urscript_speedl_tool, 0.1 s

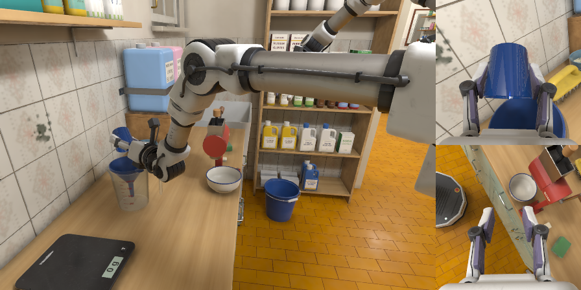R 236 192 905, -51 72 -47, -81 -21 56, 40. L -293 309 740, -77 -8 64, 56 39 73, 54. Camera 537, 1 40 92, 100 -1 0

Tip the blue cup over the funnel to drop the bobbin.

speedl(in_tool([0.000, 0.000, 0.000, 0.00, 0.00, 0.00]), a=5) # right
rq_move(149) # right
speedl(in_tool([0.035, -0.029, -0.025, 0.47, 0.31, -0.56]), a=5) # left
rq_move(138) # left
